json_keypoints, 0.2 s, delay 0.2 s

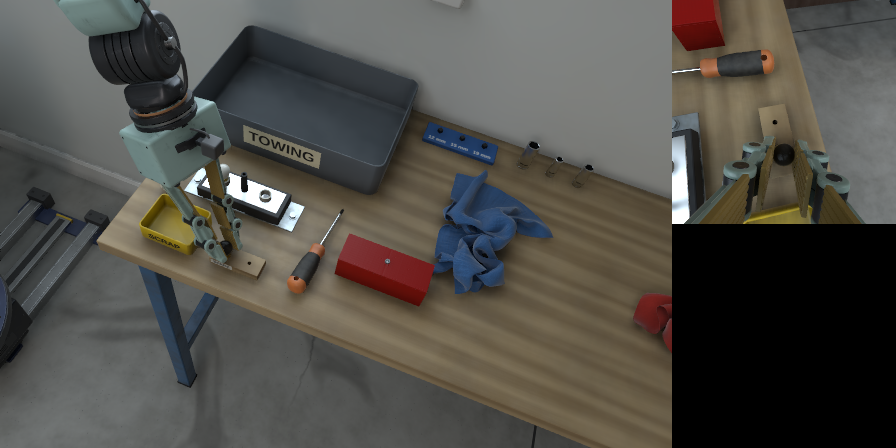R 813 242 50, 39 -13 -91, -31 -95 0, 22. Camera 1084 -180 825, -12 57 -81, 92 37 12
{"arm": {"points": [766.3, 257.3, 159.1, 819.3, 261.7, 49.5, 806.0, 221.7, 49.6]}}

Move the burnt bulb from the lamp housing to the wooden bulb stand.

{"arm": {"points": [766.3, 257.3, 158.7, 821.1, 267.1, 49.0, 804.3, 216.3, 49.1]}}
